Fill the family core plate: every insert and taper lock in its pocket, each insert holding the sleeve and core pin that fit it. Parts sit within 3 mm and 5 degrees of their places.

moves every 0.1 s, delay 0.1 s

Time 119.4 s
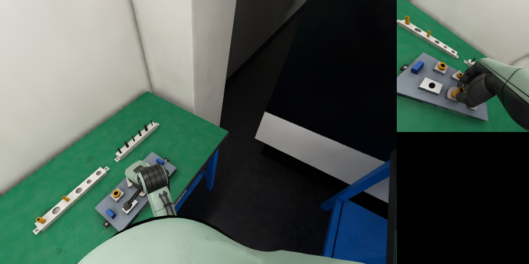C551 R441680327499600501430499571013t520540649i531573650m508573650r487552567e495666240

R500500500
R501501500
R500502500
R500503500
R500503500
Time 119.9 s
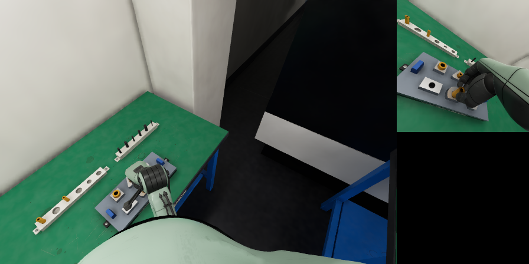C551 R441681327499600501430499571013t520540649i531573650m508573650r487552567e496666240

R500504500
R500508500
R500511500
R500511500
R500510500
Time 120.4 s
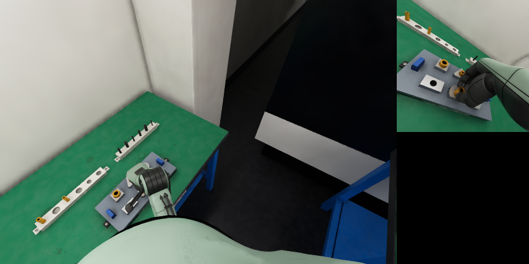C551 R441685327499600501430499571013t520540649i531573650m508573650r487552567e496666238

R500507500
R500503500
R500501500
hold
Rt500514496
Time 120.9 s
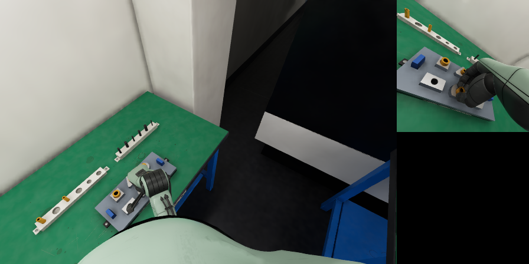C551 R441688327499600501430499571013t520540649i531573650m508573650r487552567e497666236

hold
Rt500510497i499494498m499494497
R500500500t500504499i500498499m500498499
R500501500t501500500i500501500m500501500
Rt501500500
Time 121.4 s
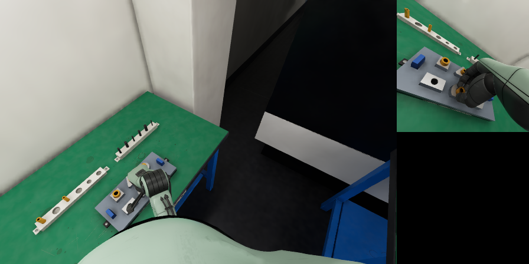C551 R441688327499600501430499571015t519539649i531573650m508573650r487552567e497666236

Rt500499500i500501500m500501500
Ri500501500m500501500
R500499500t500497500i500503500m500504500
R500494500t500493500i500507500m500508500r500498504
R500489500499500499500t500494500r500497507
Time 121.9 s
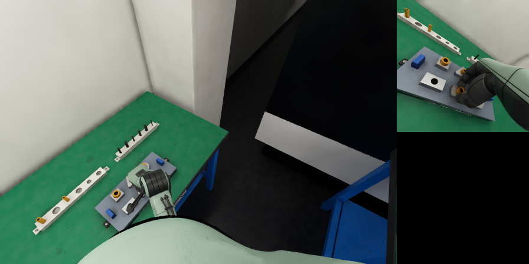C551 R441688327499600501430499571021t520536649i531576650m508576650r487552567e497666236

R500488500i500503500m500504500r500497508
R500490500m500501500r500499507
R500494500m500499500r500499505
Rr500500504
hold
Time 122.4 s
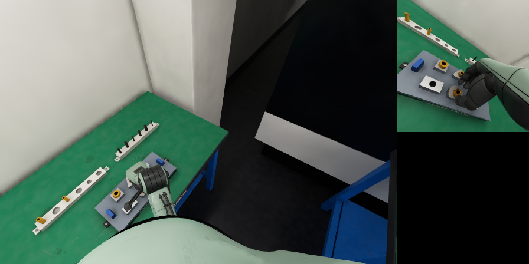C551 R441683327500600500430500571030t520531649i531580650m508581650r487548578e496666239

hold
Rt500499500i500502501m500499499
Rt499490502i498513503m499490493
Rt499474502i496528502m498478474
Rt500466500i493534499m499476456
Rt501467497i494531496m501486454
Rt501479496i493518496m501494468
